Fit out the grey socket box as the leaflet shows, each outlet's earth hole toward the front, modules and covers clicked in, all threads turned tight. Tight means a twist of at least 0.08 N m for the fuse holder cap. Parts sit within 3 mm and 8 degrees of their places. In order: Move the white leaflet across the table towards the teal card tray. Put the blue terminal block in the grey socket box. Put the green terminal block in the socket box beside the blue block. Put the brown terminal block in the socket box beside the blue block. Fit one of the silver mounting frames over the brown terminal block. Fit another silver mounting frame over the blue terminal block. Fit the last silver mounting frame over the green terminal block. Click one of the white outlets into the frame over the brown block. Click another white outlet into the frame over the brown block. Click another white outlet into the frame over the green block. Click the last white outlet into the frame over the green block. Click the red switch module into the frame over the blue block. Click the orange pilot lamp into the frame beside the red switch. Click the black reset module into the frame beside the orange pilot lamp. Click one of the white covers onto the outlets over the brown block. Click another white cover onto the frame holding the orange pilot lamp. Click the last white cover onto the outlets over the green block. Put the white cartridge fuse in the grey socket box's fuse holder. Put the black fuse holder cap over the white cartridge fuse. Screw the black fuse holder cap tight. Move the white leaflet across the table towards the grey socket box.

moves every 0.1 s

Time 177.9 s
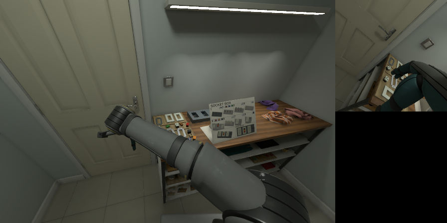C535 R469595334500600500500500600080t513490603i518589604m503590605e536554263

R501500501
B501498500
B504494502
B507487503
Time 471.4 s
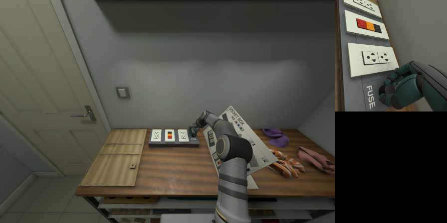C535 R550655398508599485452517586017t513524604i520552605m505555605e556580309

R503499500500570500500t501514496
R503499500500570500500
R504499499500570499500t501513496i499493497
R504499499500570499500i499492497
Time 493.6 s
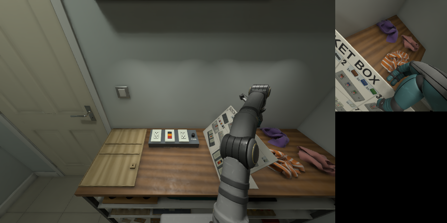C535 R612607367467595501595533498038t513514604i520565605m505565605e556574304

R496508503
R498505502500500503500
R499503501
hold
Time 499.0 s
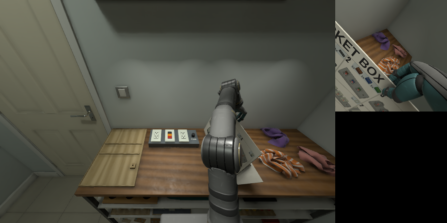C535 R592599368491600501600509498000t514535604i522544605m506544605e537565296

hold
hold
hold
Rt505529483i494484491
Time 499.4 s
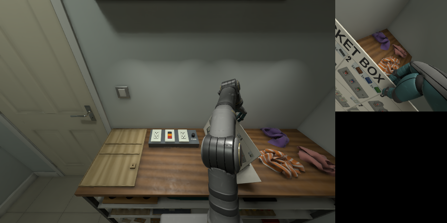C535 R592599368491600501600509498000t514535604i522544605m506544605e537565296

R501500500
hold
hold
hold
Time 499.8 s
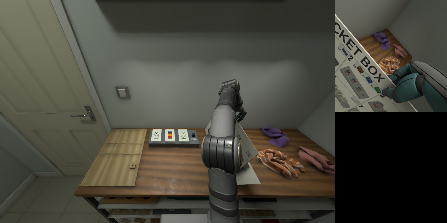C535 R592599368491600501600509498000t514535604i521544605m506543605e537565296

R502498497500499500500
R504498494500498500500
R507496489500496500500
R510496483500495500500
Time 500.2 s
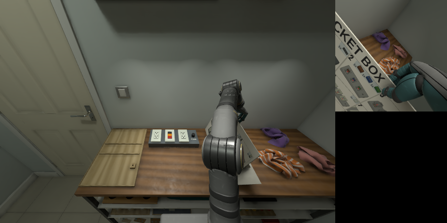C535 R593599366491600500600509500000t514535604i521544605m506543605e537564294

R513494477500492500500
R516494471500490500500
R516493466500487500500
R515494463500484500500
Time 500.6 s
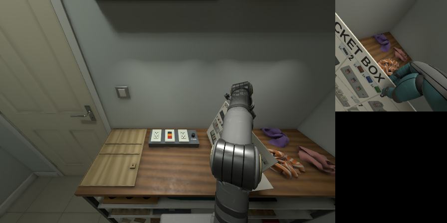C535 R598597358491600500599509511000t514535604i521544605m506543605e539559284

R512496462500482500500
R509498462500482500500
R506499463499481500500
R503499465499480500500e532499441
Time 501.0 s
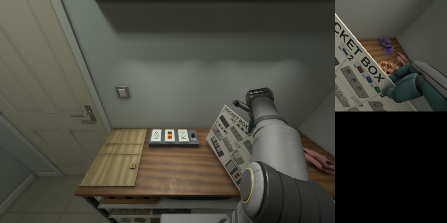C535 R601596345491600498594509532000t514535604i521544605m506543605e546554265

R501499468500479500500
R499499470500478500500
R497499474500477500500
R494499477499477500500t503529484
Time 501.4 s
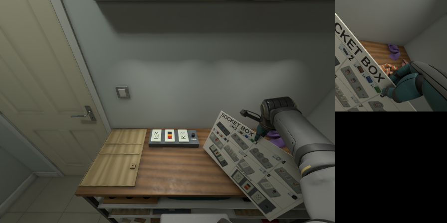C535 R601596334493600496583508555000t515535604i521544605m506543605e557557246

R491499481499476500500
R489499484499476501500
R488499488500475501500
R487499492500475501500e520517480
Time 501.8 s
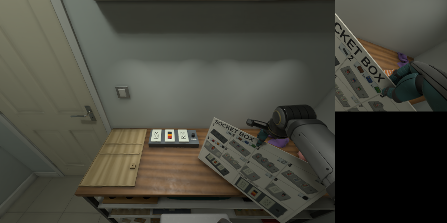C535 R598596328494600493564509576000t514534604i521544605m506543605e562562236

R484499496500475500500e520516484
R481499499500476500500e520514489
R477499502500476500500
R474499504500477500500
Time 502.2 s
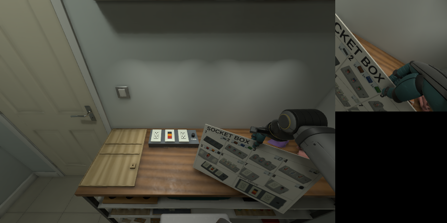C535 R592596327497600492540508591000t514534604i521544605m506543605e569567231

R470499507499477501500
R467499508499478501500
R464499510500480501500
R461499511500482500500
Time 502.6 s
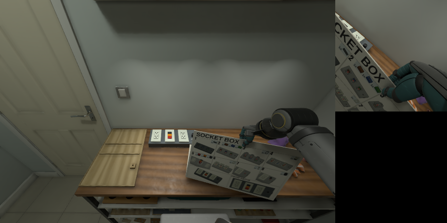C535 R581596329499600491515509598000t514534604i521544605m506543605e573568232

R458499511500485500500e507500509
R455499511500488500500
R453500510500491501500
R451500509500492501500
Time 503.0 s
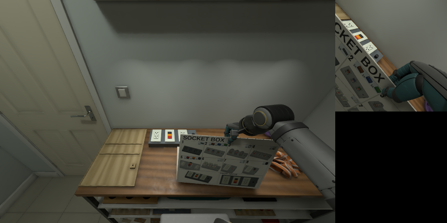C535 R566596332500600491499509600000t514534604i521544605m506543605e574568235

R448501508500494500500
R447501508500495500500e493492512
R447501507500496500500e492491513
R450501506500497501500e492491514
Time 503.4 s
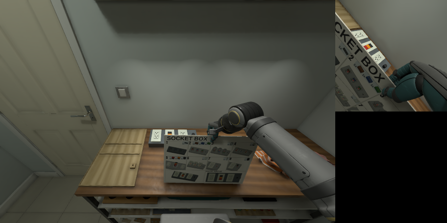C535 R551597334501600491493509599000t514534604i521544605m506543605e572565239

R457501505500498501500
R465501504
R475501503
R484500502
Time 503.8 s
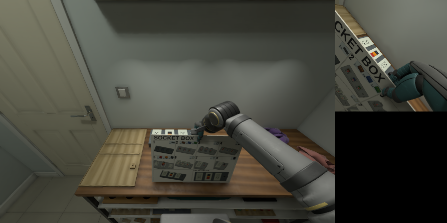C535 R535598336501600491491509599000t514534604i521544605m506543605e568562243

R492501502
R497503502
R499506502
R500510503499499500500
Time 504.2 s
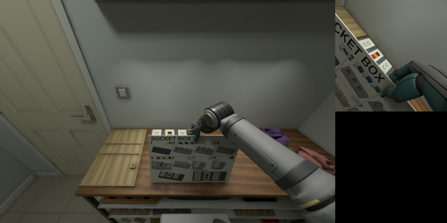C535 R533599336501600491491509599000t514534604i521544605m506543605e568561243

R500511506498500500500
R500510510496500500500
R500507516494501500500
R500506522492501499500
